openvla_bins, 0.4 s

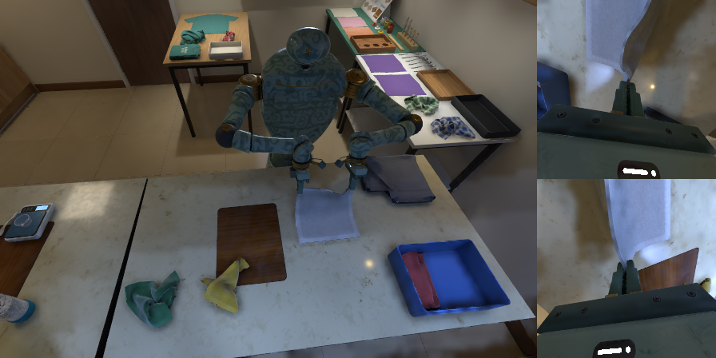R 137 49 1039, 4 83 56, 9 56 -83, 4. L 363 32 1044, 3 83 56, -8 -55 83, 3. Base. Camera 981, -1 -61 -79

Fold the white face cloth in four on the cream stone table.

128 128 128 128 128 128 14 128 128 128 128 128 128 4 136 128 128
